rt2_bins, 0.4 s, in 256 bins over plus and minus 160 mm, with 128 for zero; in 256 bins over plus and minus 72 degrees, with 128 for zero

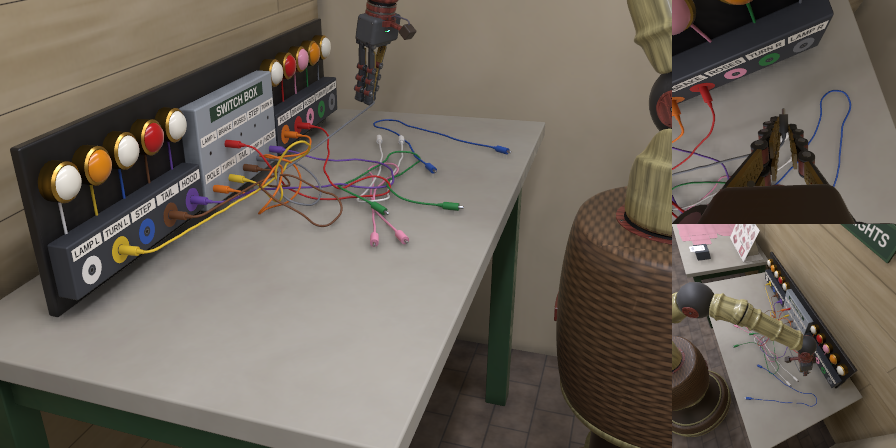R 670 -367 910, 20 -6 -98, -34 -94 -1, 13. Base. Camera 127 1161 1331, 35 -84 -42, -93 -37 -4

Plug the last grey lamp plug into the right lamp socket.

0 175 72 114 127 127 156 241 128 128 128
